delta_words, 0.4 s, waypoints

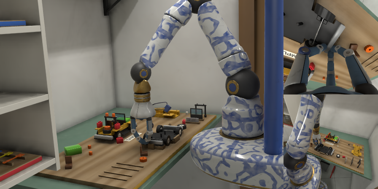R -15 424 1268, -1 100 0, -48 0 -88, 6, tips 0 -20 146, 6 3 146, -5 3 146. Base. Camera 471, -1 20 98, 100 6 0

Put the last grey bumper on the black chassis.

R right 0 open 9t500494500i505503501m495503500 B500500500
